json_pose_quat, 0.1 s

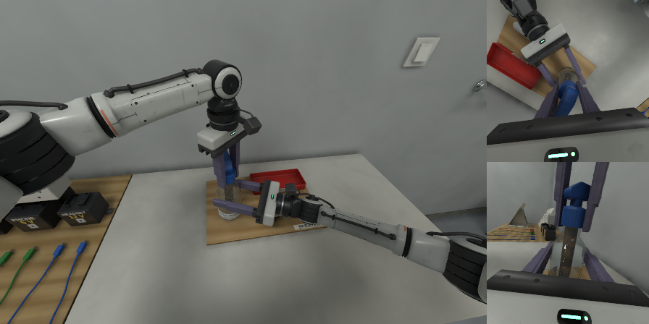R 530 11 106, 37 93 0, 93 -37 0, 74. L 520 -11 174, 0 0 -100, -73 69 0, 44. Base. Head -7 40. Camera 154 -10 536, 76 -9 -64, -12 -99 0
{"right": {"position": [0.530, 0.011, 0.106], "rotation": [0.395, -0.585, -0.397, -0.586], "gripper": 0.074}, "left": {"position": [0.520, -0.011, 0.174], "rotation": [0.001, 0.395, -0.918, -0.001], "gripper": 0.044}, "base": [0.000, 0.000, 0.000], "head": [-0.117, 0.700]}

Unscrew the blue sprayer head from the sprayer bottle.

{"right": {"position": [0.529, 0.011, 0.106], "rotation": [0.388, -0.590, -0.390, -0.591], "gripper": 0.065}, "left": {"rotation": [-0.003, 0.596, -0.803, 0.001], "gripper": 0.034}, "head": [-0.115, 0.700]}
